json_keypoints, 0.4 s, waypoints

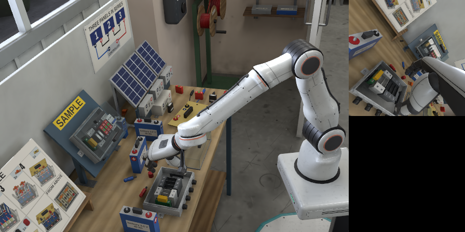R 647 -9 127, -12 -30 -95, 93 -37 -1, 103, tips 21 4 176, 34 128 178, 9 128 178, -14 58 90, -30 56 84. Base. Camera 589 1007 1102, 1 -81 -58, -99 5 -9
{"arm": {"points": [661.9, 26.2, 240.6, 590.1, 13.5, 127.2, 704.1, -31.9, 126.5], "thumb": [20.7, 4.4, 176.5], "index": [33.6, 128.3, 178.2], "middle": [9.3, 128.3, 178.0], "ring": [-13.9, 57.9, 89.9], "little": [-30.4, 55.7, 83.9]}, "base": [0.0, 0.0, 0.000]}

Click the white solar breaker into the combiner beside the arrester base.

{"arm": {"points": [660.4, 25.7, 392.9, 588.8, 12.9, 279.6, 702.2, -32.5, 278.9], "thumb": [20.8, 4.5, 176.5], "index": [33.6, 128.0, 178.2], "middle": [9.4, 128.0, 178.0], "ring": [-13.9, 56.8, 93.9], "little": [-30.3, 56.3, 84.2]}, "base": [0.1, 0.0, 0.000]}
